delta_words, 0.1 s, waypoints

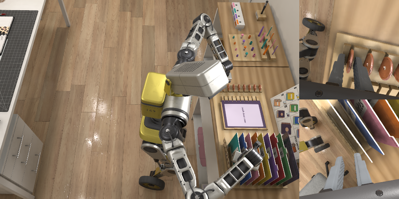R 445 1264 397, 9 98 19, 92 0 -40, 20. L 457 1466 967, 0 100 0, 100 0 0, 17. Base. Camera 2310, 1 86 51, 100 -1 0

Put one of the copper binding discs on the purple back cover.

R up 1 cw 1 close 1 L up 1 cw 1 close 17 B500500500
